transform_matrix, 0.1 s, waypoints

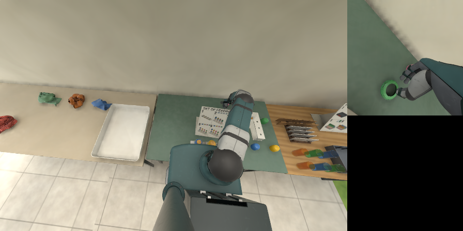R 642 -273 63, -32 -12 -94, 95 -8 -31, 22, tips 15 28 124, 24 65 126, 6 65 125. Base. Camera 5 178 1037, 46 4 -88, 9 -100 0
matrix: 0.041 0.946 -0.320 0.642 0.989 -0.084 -0.121 -0.273 -0.142 -0.312 -0.939 0.063; gripper: 0.022; thumb: 0.015 0.028 0.124; index: 0.024 0.065 0.126; middle: 0.006 0.065 0.125
base: 0.000 0.000 0.000

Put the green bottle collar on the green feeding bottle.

matrix: 0.061 0.949 -0.308 0.641 0.988 -0.100 -0.114 -0.273 -0.139 -0.298 -0.944 0.051; index: 0.024 0.065 0.125; middle: 0.006 0.064 0.125
base: 0.001 0.000 0.000
